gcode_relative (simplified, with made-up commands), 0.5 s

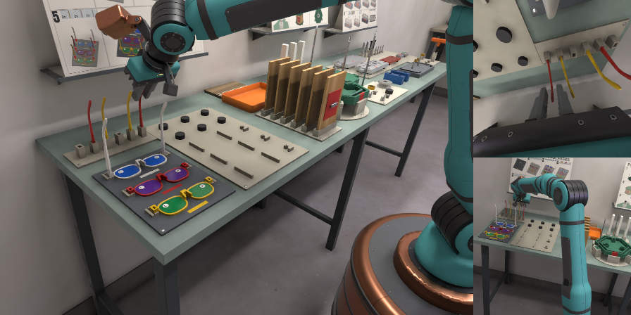R 916 -105 886, 47 -40 -79, 65 76 0, 19. Camera 668 658 1173, 0 -86 -51, -100 -4 6

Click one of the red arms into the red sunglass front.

G91 G1 X0.2 Y-0.7 Z-1.0 A0.0 B0.0 C0.0 S0.0
